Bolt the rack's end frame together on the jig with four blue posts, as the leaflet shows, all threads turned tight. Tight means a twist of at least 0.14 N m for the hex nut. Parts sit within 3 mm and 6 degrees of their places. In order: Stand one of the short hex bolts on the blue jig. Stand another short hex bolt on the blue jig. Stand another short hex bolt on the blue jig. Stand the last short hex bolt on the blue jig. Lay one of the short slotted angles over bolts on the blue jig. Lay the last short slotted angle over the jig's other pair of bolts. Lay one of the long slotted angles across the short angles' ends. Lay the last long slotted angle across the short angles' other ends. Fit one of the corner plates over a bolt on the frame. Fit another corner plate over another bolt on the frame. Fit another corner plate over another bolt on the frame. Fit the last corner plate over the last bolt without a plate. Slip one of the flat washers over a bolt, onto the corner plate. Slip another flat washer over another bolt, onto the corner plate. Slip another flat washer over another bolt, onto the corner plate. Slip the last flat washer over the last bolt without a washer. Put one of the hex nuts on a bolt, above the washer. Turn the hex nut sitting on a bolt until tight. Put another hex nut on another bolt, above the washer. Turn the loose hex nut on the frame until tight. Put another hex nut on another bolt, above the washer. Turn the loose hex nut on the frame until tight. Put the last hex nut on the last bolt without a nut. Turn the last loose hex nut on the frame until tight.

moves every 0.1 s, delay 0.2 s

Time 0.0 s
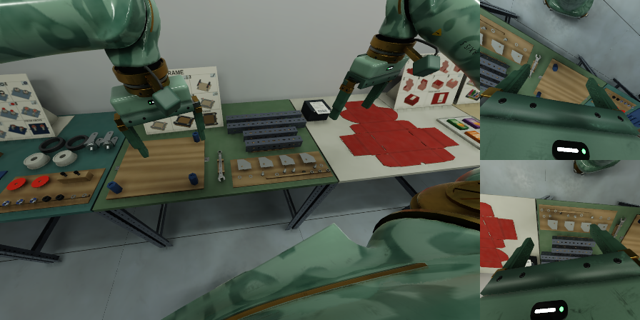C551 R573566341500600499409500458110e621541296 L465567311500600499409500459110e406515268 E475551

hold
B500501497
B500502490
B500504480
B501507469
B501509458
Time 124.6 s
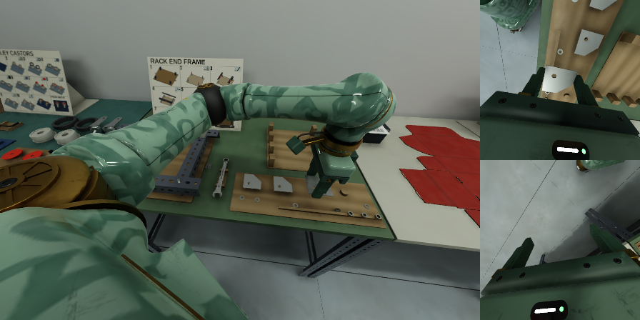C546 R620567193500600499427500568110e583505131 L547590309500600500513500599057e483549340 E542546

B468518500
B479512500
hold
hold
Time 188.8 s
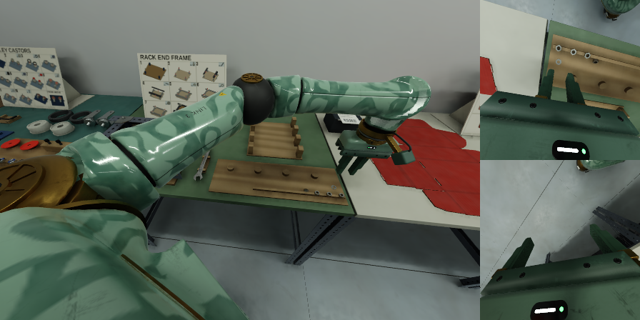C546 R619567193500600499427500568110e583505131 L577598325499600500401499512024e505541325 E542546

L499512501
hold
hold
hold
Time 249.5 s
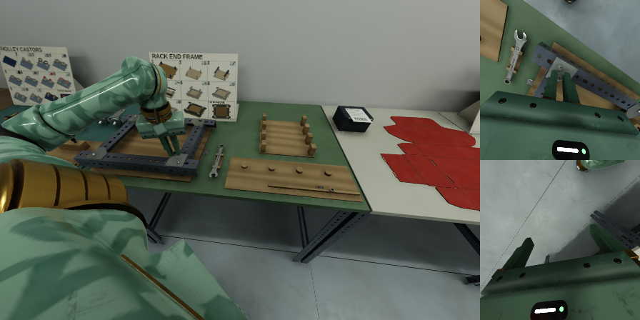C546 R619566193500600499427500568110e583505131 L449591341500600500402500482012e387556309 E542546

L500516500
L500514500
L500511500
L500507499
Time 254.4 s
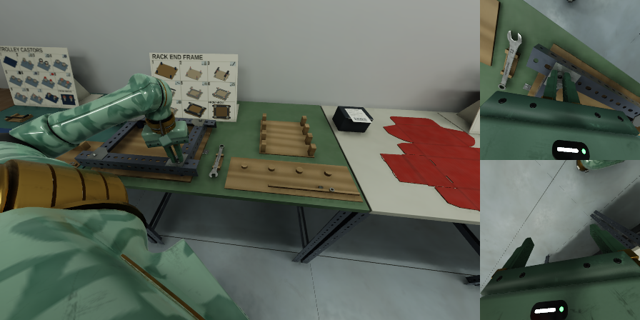C546 R620567193500600499427500568110e583505132 L449599341500600500402501482012e386559307 E542546

L499502500500511500500
L499502500500521501500e502504501
L499502500500530501500
L499502500500541501500
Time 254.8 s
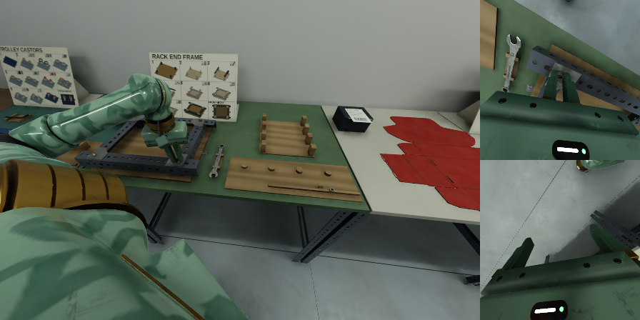C546 R620567193500600499427500568110e583505132 L449598341501600501400501492012e386560307 E542546

L499502500500551500500e499497499
L499502500500555501500
L499503500500556501500
L499502500500556501500
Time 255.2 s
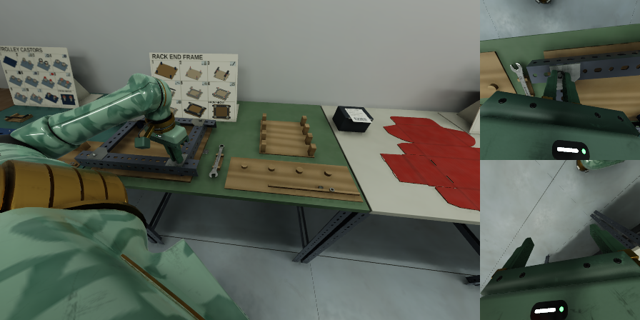C546 R620567193500600499427500568110e583505132 L449599341501600500415500552012e386560307 E542546

L499502500500556501500
L500502500500556501500
L500502500500556500500e500500500
L499502500500557500500
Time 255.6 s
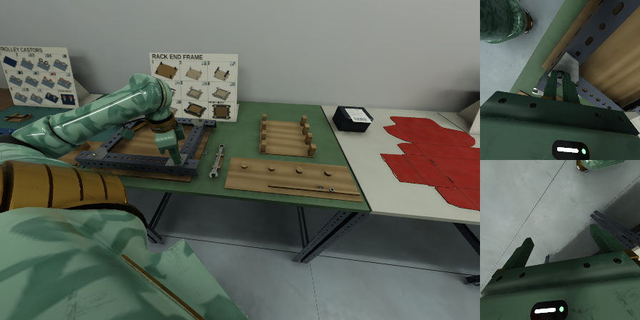C546 R620567193500600499427500568110e583505132 L449599341500600500478500598012e387560307 E542546

L499503500501556500500
L500503500501556501500e500499500
L500502500500556501500
L499502500500556500500
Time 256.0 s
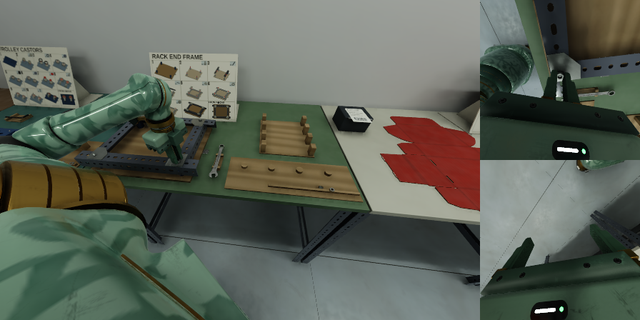C546 R619567193500600499427500568110e583505132 L449599341500600500555499583012e387561307 E542546

L499502500500556500500e499502498
L499502499501556500500
L499503499501557501500e501500500
L500503500500557501500
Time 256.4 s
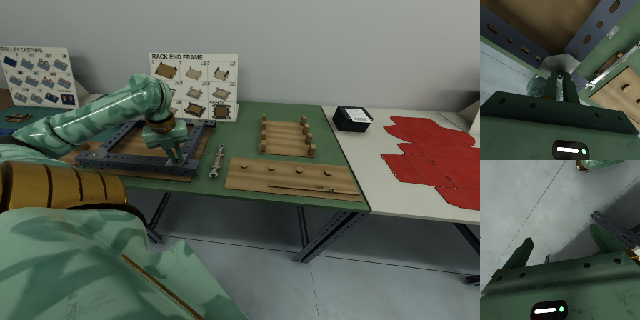C546 R620567193500600499427500568110e583505132 L449599341500600500598500519012e387561307 E542546

L499502500500556501500e501498501
L499502500500556500500
L499502499500556500500e499501498
L499502500500556501500
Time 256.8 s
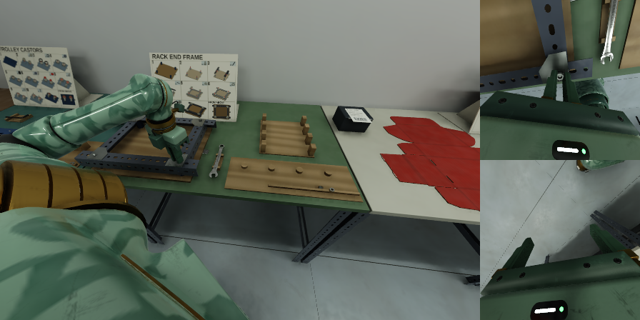C546 R620567193500600499427500568110e583505131 L449599341500600500581500442012e387560308 E542546

L499503500500553501500
L499503500500534500500
L499502500500514500500
Le502506500
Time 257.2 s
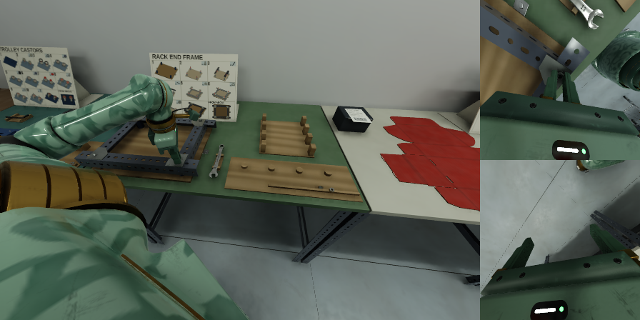C546 R620567193500600499427500568110e583505132 L449599342500600500519500402012e387561308 E542546

hold
hold
L499503500500488500511
L499503500500475500500
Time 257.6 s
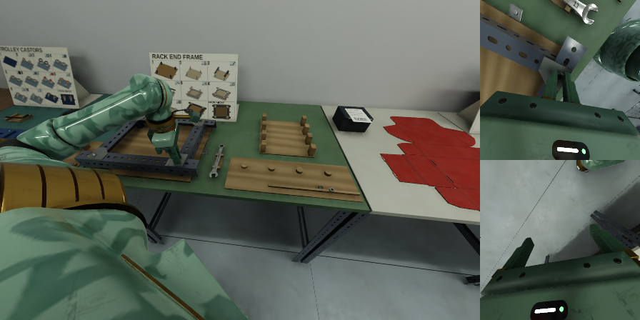C546 R619567193500600499427500568110e583505132 L449599341500600500514500401012e387563307 E542546

L499503500500460500500e497492499
L500500500500449500500
L500499500500443499500e498490500
L500499500500442499500
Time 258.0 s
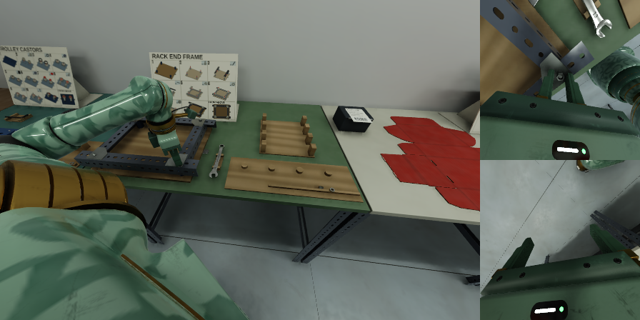C546 R619567193500600499427500568110e583505131 L449600341500600500554500416023e386560307 E542546

L499499500500442499500e498492499
L499500499499442500500
L500500500499442500500e499493501
L500500500500442500500
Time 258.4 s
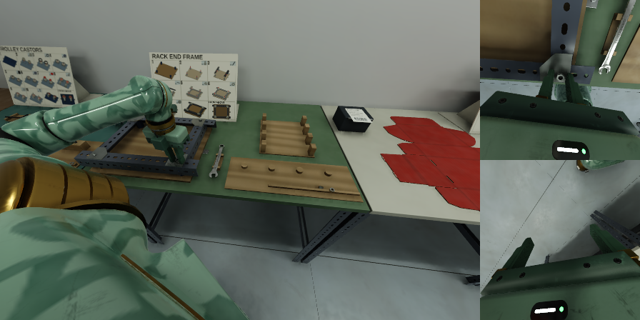C546 R619567193500600499427500568110e583505131 L449600341500600500599500483023e385556307 E542546

L500499500500443500500e498493500
L500499499500443500500
L500499500500442499500e500494500
L499500500500442499500
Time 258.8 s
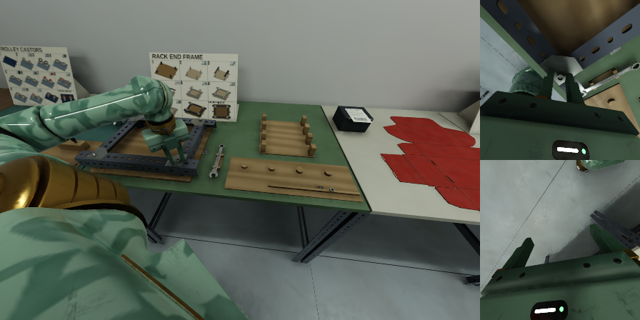C546 R619567193500600499427500568110e583505131 L449599341500600500578500562023e385552307 E542546

L499500500499442499500e500495500
L500500500499442500500
L500499500500442500500e500494501
L500500499500443500500
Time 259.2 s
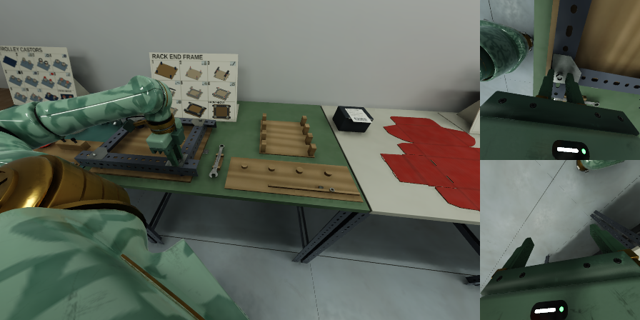C546 R620567193500600499427500568110e583505131 L449600341501600500506500600023e384550307 E542546

L500499499500443499500e499495499
L500500500499443499500
L500500500500442500500e500496501
L500500500500442500500
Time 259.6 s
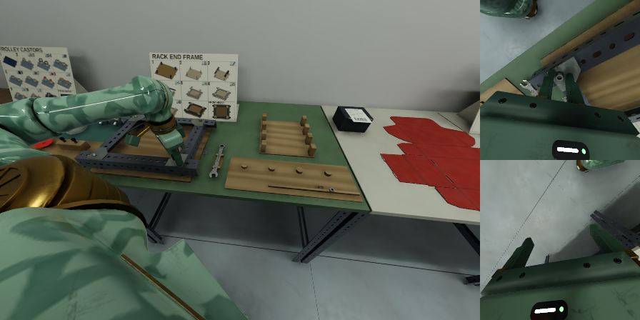C546 R620567193500600499427500568110e583505131 L449600341500600500430500571023e384547307 E542546

L500499500500443499500
L499499500500442499500e501496500
L499499500500442499500
L500500500500447499500
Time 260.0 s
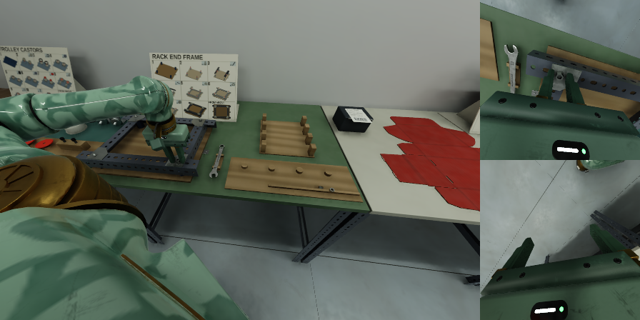C546 R620567193500600499427500568110e583505131 L449600341500600500400500496023e384544307 E542546

L500500500500466500500
L500500499500486500500
hold
hold
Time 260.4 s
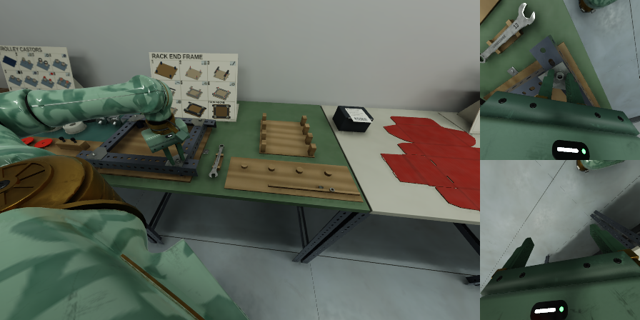C546 R619566193500600499427500568110e583505131 L449599341500600500421500439023e384542307 E542546

L500499500500512500486e501505501
L500499500500526500500
L499500500500540500500
L499500500500549500500e499505499
